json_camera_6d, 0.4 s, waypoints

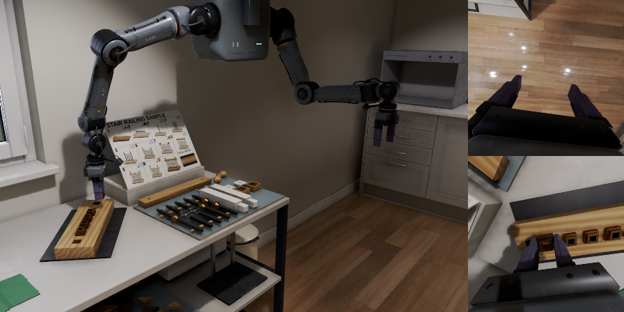R -515 146 1521, 0 95 30, 13 30 -95, 31. L 612 -61 1623, 0 95 30, 74 -20 64, 94. Camera 698, 0 -95 -30
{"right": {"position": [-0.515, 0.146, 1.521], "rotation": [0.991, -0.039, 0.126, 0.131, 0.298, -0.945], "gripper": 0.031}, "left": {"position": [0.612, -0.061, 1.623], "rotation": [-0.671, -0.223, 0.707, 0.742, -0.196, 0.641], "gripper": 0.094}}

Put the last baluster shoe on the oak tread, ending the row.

{"right": {"position": [-0.540, 0.168, 1.518], "rotation": [0.993, -0.027, 0.117, 0.120, 0.294, -0.948], "gripper": 0.020}, "left": {"position": [0.612, -0.061, 1.623], "rotation": [-0.681, -0.220, 0.698, 0.732, -0.200, 0.651], "gripper": 0.094}}
